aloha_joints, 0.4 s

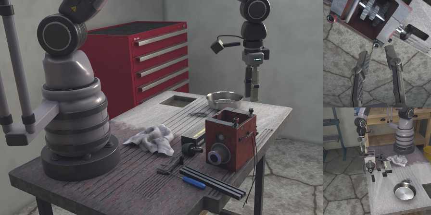R joints -1 41 104 0 35 167, 443 9 176, -1 0 -100, -23 97 1, 25. Camera 289 -806 441, -8 94 -34, 100 6 -6
[-0.018, 0.724, 1.820, 0.008, 0.603, 2.916, 0.27]

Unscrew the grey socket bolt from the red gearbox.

[-0.015, 0.768, 1.816, 0.008, 0.563, 2.911, 0.27]
